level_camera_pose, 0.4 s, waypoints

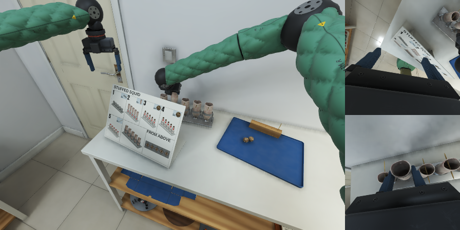R 11 464 785, 23 73 64, 94 0 -34, 44. L -296 266 653, 0 100 0, 100 0 0, 110. Base. Camera 641, 0 63 77, 100 0 0
R503616446523573564594500466044 L426567413500600500600500500110 B500500500

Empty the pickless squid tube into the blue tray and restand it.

R503622446523574564594500466034
